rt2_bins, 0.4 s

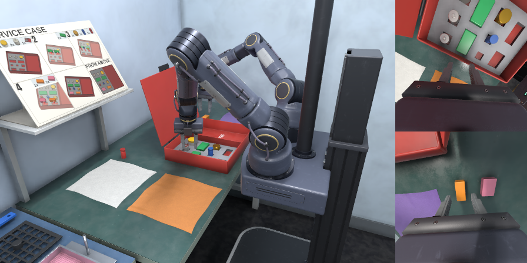R 557 -407 69, 0 1 -100, 100 -6 0, 49. L 404 81 103, 6 -13 -99, -93 -38 -1, 39. Base. Camera -101 1014 657, 41 -81 -42, -90 -44 -3

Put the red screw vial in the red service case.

0 128 128 128 128 128 128 142 162 179 126 109 120 162 154 128 128 128
